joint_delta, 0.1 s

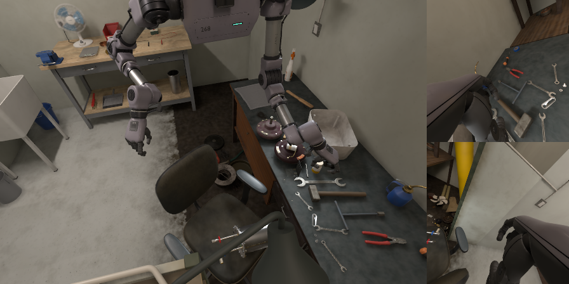R joints -51 35 131 -12 -55 64, 244 -393 1160, 0 0 -100, 90 -44 0, 25, tips 15 18 109, 23 74 110, 5 43 74, -11 40 66, -27 38 60. L joints 3 0 69 -37 -53 69, 463 345 1000, 0 0 -100, -62 -79 0, 20, tips 15 -22 108, 23 -71 110, 5 -43 74, -11 -40 66, -27 -38 59. Torso joints 802. Base. Camera 896 -233 1818, -67 13 -73, 25 97 -6

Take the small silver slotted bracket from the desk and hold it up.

R500502500502500501499t500500500i500499500m500500500r500500500l500500501 L500500499499499500499t500500500i500500500m500500500r500500500l500500500 B539468530
